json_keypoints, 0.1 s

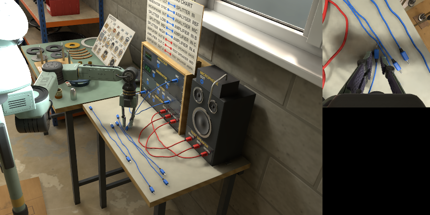R 668 88 27, -13 -18 -97, -80 60 -1, 21. Base. Camera 69 -1115 954, 47 71 -52, 86 -51 7
{"arm": {"points": [684.2, 109.7, 143.6, 684.8, 75.3, 26.8, 652.0, 99.9, 26.6]}, "base": [0.0, 0.0, 0.000]}

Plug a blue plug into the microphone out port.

{"arm": {"points": [684.1, 109.8, 139.6, 684.8, 75.4, 22.8, 651.9, 99.9, 22.6]}}
